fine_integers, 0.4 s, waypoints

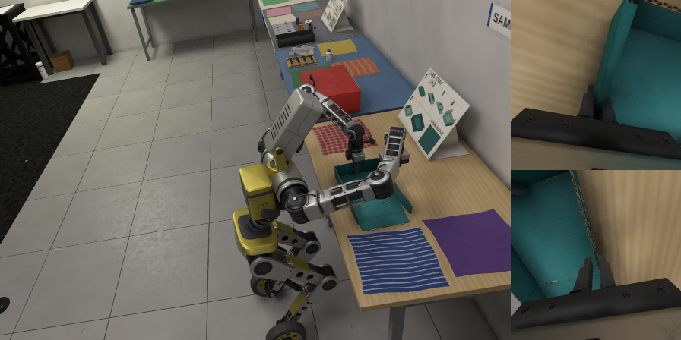R 502 -70 878, -3 1 -100, 99 -13 -3, 13. L 414 95 819, 1 0 -100, -10 -100 0, 9. Base. Camera -216 -1299 2006, 9 80 -59, 96 -22 -15
50196,-6954,87809,-23368,-20514,235,1301,41353,9511,81946,31342,-1518,88,884,0,0,0

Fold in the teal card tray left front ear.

50780,-9310,89952,-25761,-16748,-669,884,41360,9522,81595,31393,-1404,-47,0,-49,2,0
